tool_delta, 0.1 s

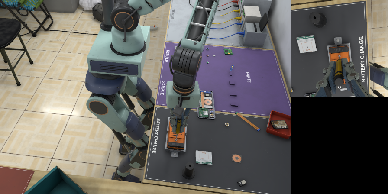R 110 746 591, 0 100 1, -100 0 -2, 13. Base. Camera 856, 0 72 70, 100 0 0

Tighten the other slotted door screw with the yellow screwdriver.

R500500496500500481487 B500500500
